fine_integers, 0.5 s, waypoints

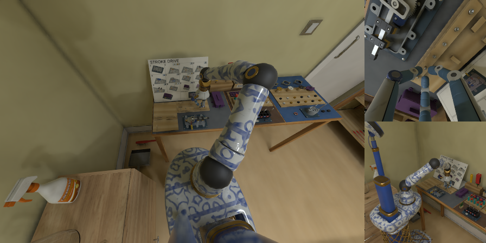R 537 -139 51, -1 1 -100, 100 -6 -1, 14, tips 0 -15 147, 14 7 146, -13 7 146. Base. Head -14 57. Camera 7 134 728, 52 -13 -84, -25 -97 0
53750,-13891,5129,-22741,-21508,2,1431,0,-1515,14657,1361,732,14646,-1292,734,14628,0,0,0,-2513,10008

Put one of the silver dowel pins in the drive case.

53929,-13850,3092,-22884,-21643,-30,1420,0,-1458,14611,1378,729,14643,-1251,691,14625,5,-3,-3,-2534,10001
